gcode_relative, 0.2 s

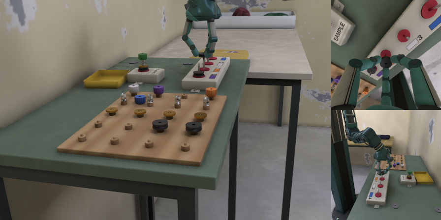R 444 -154 84, 0 0 -100, -87 -49 0, 26, tips 0 -21 152, 19 11 152, -19 11 152. Base. Camera -68 785 292, 54 -77 -34, -83 -56 -4

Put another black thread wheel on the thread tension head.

G91 G1 X0.4 Y0.8 Z-5.5 A0.0 B0.0 C0.0 S11.7
